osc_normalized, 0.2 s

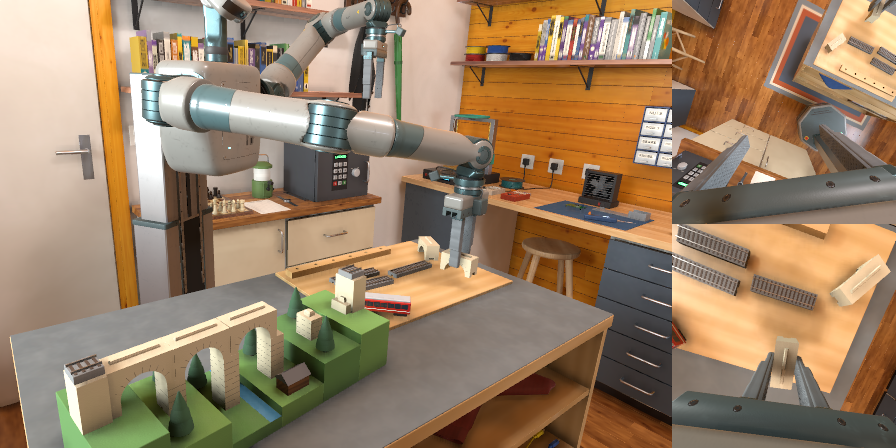R 761 -56 72, 0 0 -100, 39 92 0, 36. L 388 401 435, 0 0 -100, 0 -100 0, 128. Base. Camera 835 -1153 470, -32 90 -29, 94 35 4

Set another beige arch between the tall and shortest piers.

[-0.074, -0.173, 0.207, -0.010, -0.004, 0.139, 1.00, 0.000, 0.000, 0.000, 0.000, 0.000, 0.000, -1.00, 0.000, 0.000, 0.000]
